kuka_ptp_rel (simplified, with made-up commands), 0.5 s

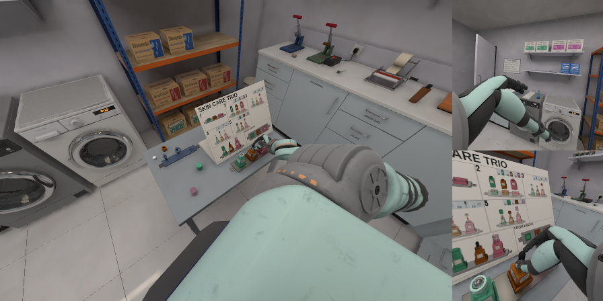R joints -46 47 14 122 19 -43 116, 252 -507 102, 57 21 -79, 39 -92 3, 13, tips 13 22 105, 13 56 105, 6 38 57. L joints -46 55 69 130 118 -44 49, 283 453 471, 65 -61 -46, -76 -51 -40, 81, tips 13 10 103, 18 -89 104, 3 -89 105. Torso joints 409. Base. Head -49 51. Camera 42 -57 656, 41 -47 -78, -75 -66 1

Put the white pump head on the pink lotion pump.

R: PTP_REL {A1 -1.10, A2 1.94, A3 1.73, A4 3.12, A5 2.58, A6 -3.13, A7 1.79}
R: GRIP(14.4)
R: SET_thumb({thumb_x 0.3, thumb_y -2.3, thumb_z -0.1})
R: SET_index({index_x -0.8, index_y 3.3, index_z 0.2})
R: SET_middle({middle_x 0.0, middle_y 0.5, middle_z 1.2})
L: PTP_REL {A1 0.10, A2 -0.18, A3 -0.33, A4 0.03, A5 -0.14, A6 0.07, A7 -0.22}
SET_torso({t1 1.7})
